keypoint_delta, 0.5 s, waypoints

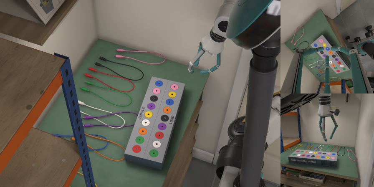R 211 1236 1074, -23 97 11, 7 13 -99, 31, tips 0 -21 200, 18 11 200, -20 12 200. Base. Camera 1486, -1 79 61, 100 1 0

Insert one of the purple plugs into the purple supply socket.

R439550494381438387420433409t500502500i498499500m503498500 B500500500
